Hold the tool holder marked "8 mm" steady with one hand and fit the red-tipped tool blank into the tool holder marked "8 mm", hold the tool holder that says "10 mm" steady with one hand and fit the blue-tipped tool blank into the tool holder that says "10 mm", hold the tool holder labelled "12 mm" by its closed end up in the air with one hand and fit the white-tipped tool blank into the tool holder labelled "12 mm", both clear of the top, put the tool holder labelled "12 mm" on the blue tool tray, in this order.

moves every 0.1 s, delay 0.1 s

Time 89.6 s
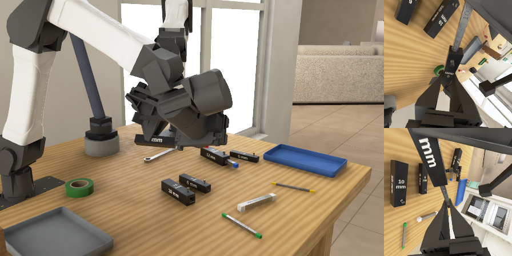C517 R507565439550561562505427568007 L477565442453572450487438423021

R483497504
R484497504502500500500 L501480487490500499500
R477498509504499504500 L509480485490498497500
R470499514506498509500 L519479483489495494500
R467500515508498512500 L521478482489494493500
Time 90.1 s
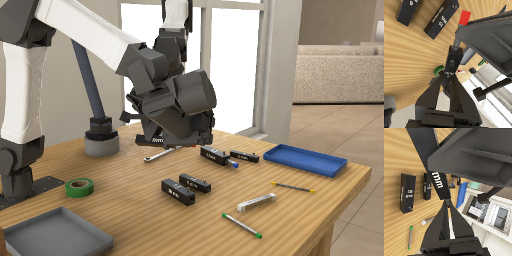C517 R499566441548561562506427568007 L478565442454573449487438423021

R464502516509499515500 L526478481488493492500
R465503516510498515500 L528479481
R469503515509498513500 L529479480
R481501510505498507500 L520480483490495493500
R493499505502499502500 L512482485491498496500
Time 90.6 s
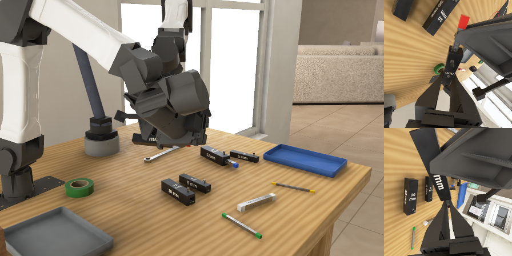C517 R497566442549561563507426567007 L476565442452572449487437423021

R498499503501499500500 L508482486491498497500
R499497502500499499500 L506482486491499498500
R499497503 L505483486
R499497503
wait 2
R499497503501499499525 L505482487
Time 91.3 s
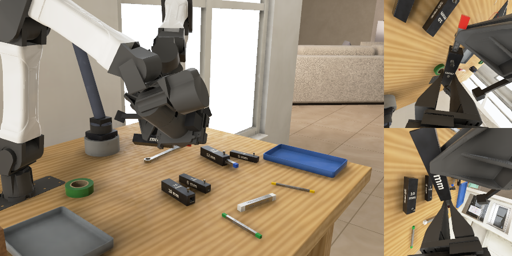C517 R497566441550561562506427568007 L476565442452572450487437423021

hold
hold
R499498502501499500500
R499496499 L502481486491500499500
R501492495499499499500 L500479486490501500500
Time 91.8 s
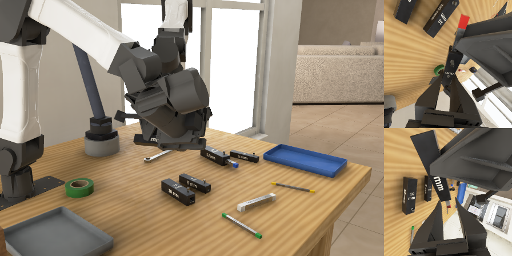C517 R497565441550560562505426567032 L477565442453572450487437423021

R498491488497501499509 L503479485491500500500
R492492481494503502500 L509481483493497501500
R481498476490507507500 L518483481496492502500
R472503474485511511500 L526485479499487502500
R463508472480515513500 L533487479501483503500
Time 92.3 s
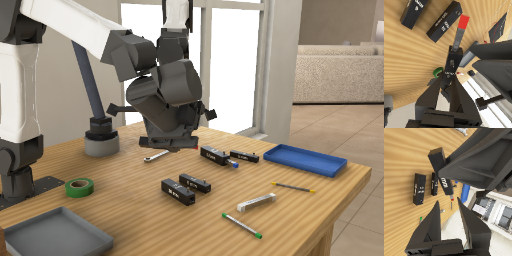C517 R492563433549569553514434574041 L481566441455574450494442419021

R457512469476517514500 L538489480503480504500
R458514471474518513500 L542491482504477505500
R466515476473518513500 L542491484505477505500
R482517484472519511500 L542492487505476505500
R504518496471519507500 L543492489505476505500
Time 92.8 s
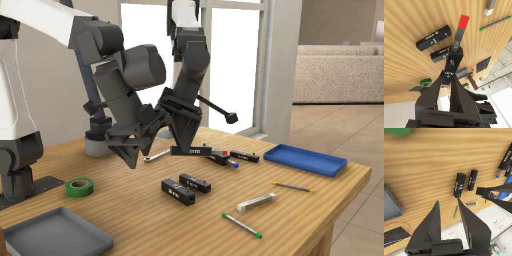C517 R474569421539592505548475584041 L499570439467581452530461413021

R523516508471518499500 L543493492505476505500
R536511519472517490500 L544494494505476505500
R537507527475514484500 L543495497505476504500
R531506531479511481500 L541497499506475504500
R522507529484507483500 L540497501506475504500
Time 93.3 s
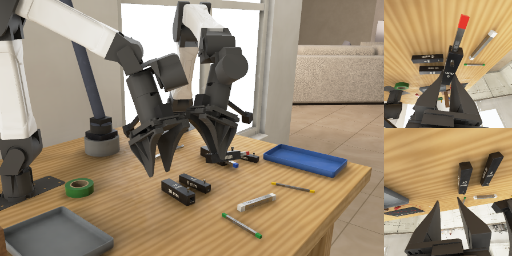C517 R487574428542578453571504570041 L518574441478588457567482428021

R513507521490504487500 L540497503506475504500
R508506513495502492500 L539498506506475504500
R504505506 L537499507506475504500
R502504502 L532503507505478503500
R501503500 L527508506503482502500
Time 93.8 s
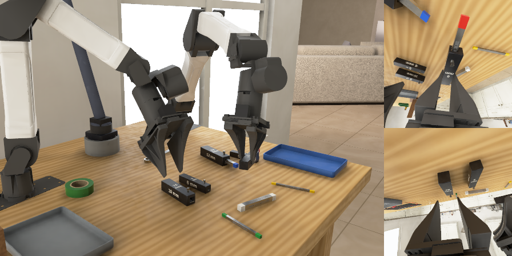C517 R492577435550565442575501566041 L535579447486593466592500461021

L519513504501487500500
L510516501500493500500
L505518499
L501516498499499499500
L500511498500500499500
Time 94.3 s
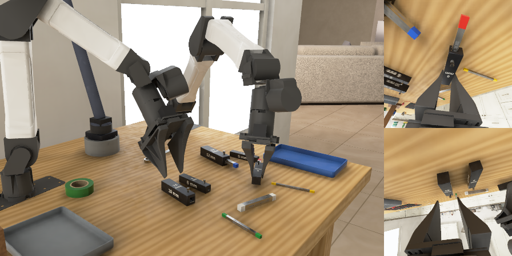C517 R492577436550564442575501566041 L540590450488595470597504476021

L502505499
L501506499500500500500
hold
hold
L501506499500500500518
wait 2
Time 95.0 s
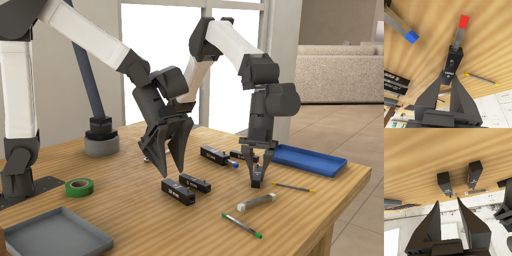C517 R492577436550564442575501566041 L541592450489595470597504476032

hold
L500505500
L500498500500500500500
L499488499
L500477501500498500500
L499468504500495499491
L493468510501490499500
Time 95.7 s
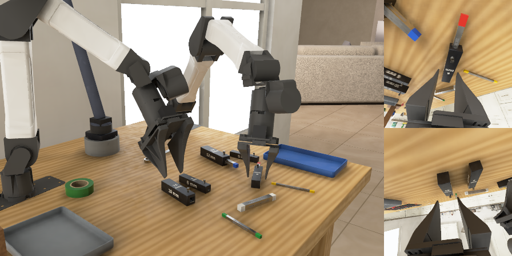C517 R492577436550564442575501566041 L540588450489595470597504477039

L489472518502483499500
L485481524503475499500
L483489529502469499500
L483496531501466499500
L483499533500465498500
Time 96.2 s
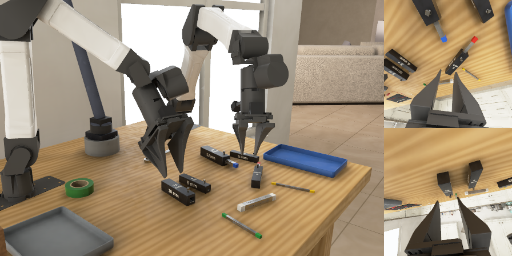C517 R492577436550564442575501566041 L535578459500596471600503509030

L485502529499469498500
L487505524498474498500
L491508516498482499500
L494508509499489500500
L497507504
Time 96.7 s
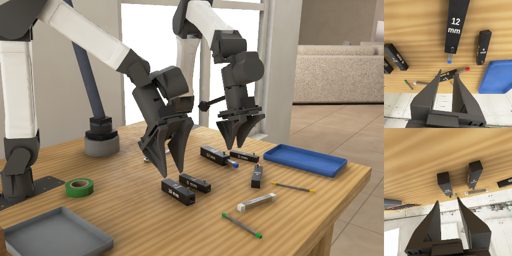C517 R492577436550564442575501566041 L528579471515595473584502554030

L499504501
hold
hold
hold
R501505499499500499500 L501505501
R502510499500501499500 L501510501501500500500
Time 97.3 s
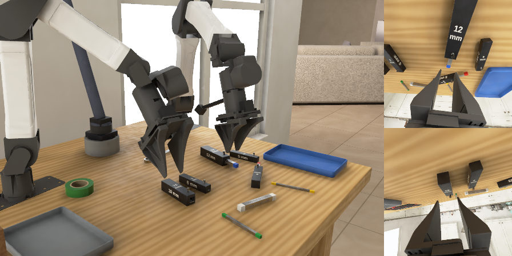C517 R492577436550564442575501566041 L528582472516595474581502558030

R501516498 L500516501
R501519499500501500500 L501519501
R500519499 L500521501
R500516499 L500520500
R500511499 L501516500
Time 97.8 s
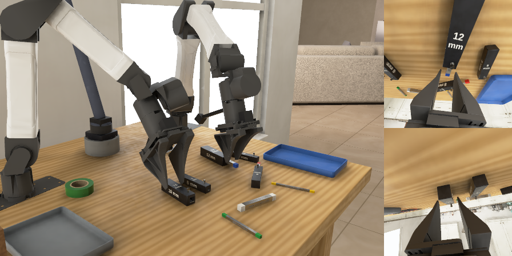C517 R493585435550564442576500565041 L528589472516595474582502558030

R501507499 L501511501
L500507501
hold
R499502499
R499502499500500500460 L500502501501500500470
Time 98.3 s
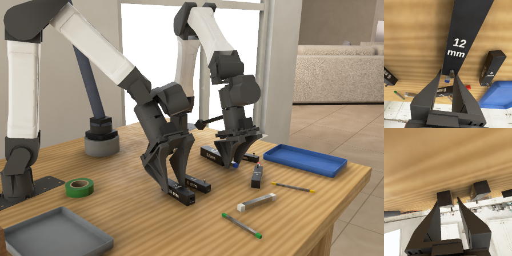C517 R493587435550564442576500565041 L528593472516595474582502558030

R499502499
L501502501500500500500
hold
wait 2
R503490499500501498500 L499502499500503500500
R507478499499501495500 L497501496500505500500
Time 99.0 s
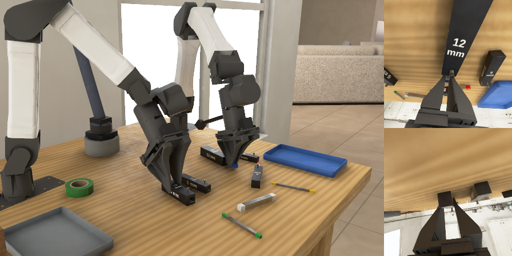C517 R493587435550564442576499565023 L528592472516595474582502557010

R510464500500500492500 L497500492500509500500
R516451503502500489500 L497499488499512500500
R520448514506497485500 L500498481499511500500
R521453523511495483500 L504497475498509499500
R517462533515491481500 L509497469
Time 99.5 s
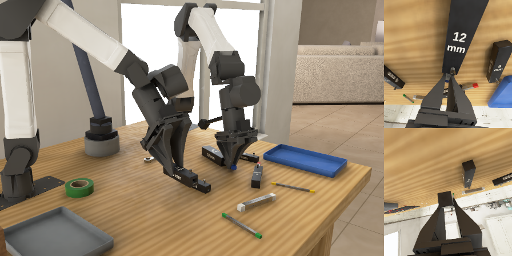C517 R495575438556563446574492567023 L527592469511596474589502545010

R515467541518489480500 L511497467
R514465545520487479500 L511494470498501500500
R514460548522485478500 L509488475
R512452548523484477500 L507477482497498502500
R510448547522485477500 L504466486494494504500
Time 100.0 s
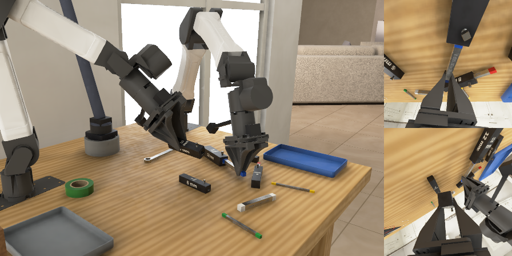C517 R497566458577561481552458574023 L532591457511596473590502543010

R508450539518488479500 L500467489491489508500
R507456529515491482500 L497479492489485513500
R508463518 L496488492488481519500
R509468511508499489500 L496490490486478522500
L496488489486478523500
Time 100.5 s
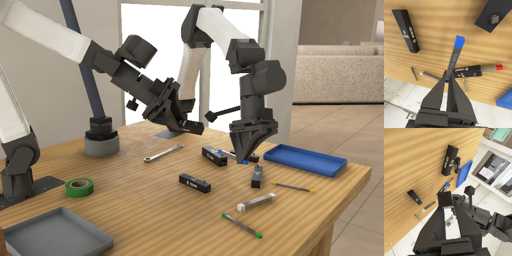C517 R495558471586551504533439572023 L531582452498591460575528560010

L496484490486478525500
L498480491486478527500
R512470506 L500477493486479528500
L500475495487482527500
L499475498489485524500
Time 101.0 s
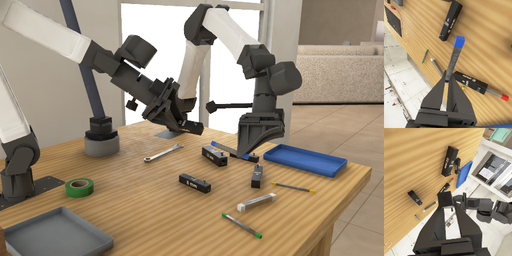C517 R495558470586552504533439572023 L530575449480575438527566570010

L497479501492490518500
L494483503494493513500
L492489503496497507500
R511470507 L491492502
L495494501
